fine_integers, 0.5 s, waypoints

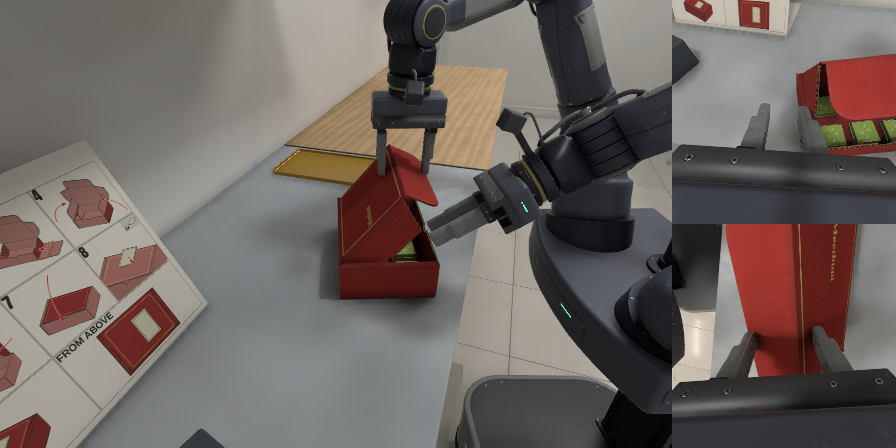R 462 -43 175, 1 0 -100, 100 3 1, 62. L 429 119 151, 83 1 -55, -8 -99 -15, 30. Base. Camera 550 616 468, 4 -85 -53, -100 -3 -2
46222,-4262,17458,21781,22531,160,6223,42895,11924,15080,-26826,2199,-14413,3015,0,0,0

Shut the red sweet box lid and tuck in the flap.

46918,-4250,12546,20855,21585,1983,6191,44499,13140,16280,-23451,10489,-11254,3015,-15,3,-1
